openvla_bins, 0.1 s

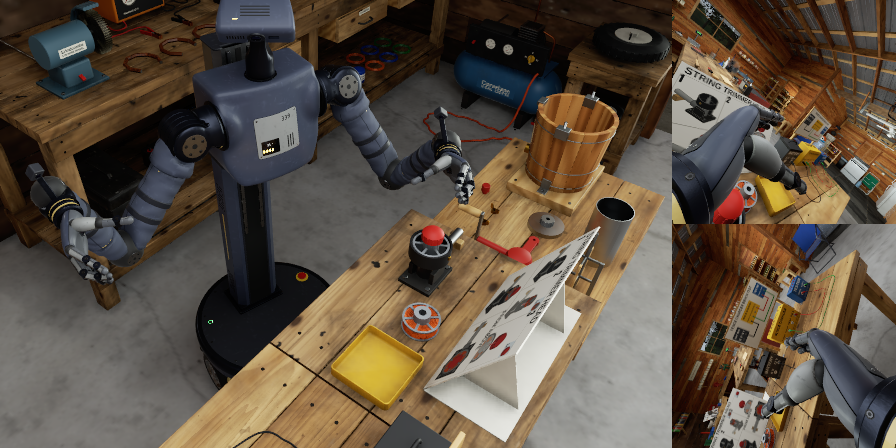R -417 41 1128, 98 13 -15, -19 82 -54, 96, tips 15 -12 123, 21 106 124, 4 106 125, -13 107 122, -28 104 102. L 224 -87 1329, -65 54 -54, -72 -21 66, 96, tips 15 12 123, 21 -106 124, 4 -106 125, -13 -107 122, -28 -104 102. Base. Camera 1971, 3 -74 -67

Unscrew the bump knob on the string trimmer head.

128 128 127 128 128 128 255 128 128 128 128 128 128 128 128 128 128 128 128 128 128 128 128 128 128 128 128 128 255 128 128 128 128 128 128 128 128 128 128 128 128 128 128 128 130 128 125
